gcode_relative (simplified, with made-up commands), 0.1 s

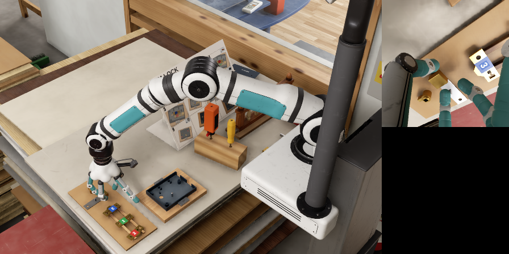R 595 393 44, 0 0 -100, 2 100 0, 41, tips 0 -27 147, 113 -37 129, 16 22 147, -19 25 149, -113 -37 129. Base. Camera -429 1006 1303, 54 -54 -64, -71 -71 0

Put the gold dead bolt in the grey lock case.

G91 G1 X7.2 Y3.6 Z4.0 A0.0 B0.0 C0.7 S40.0
M100 (ring) 2.3 -2.3 -1.7
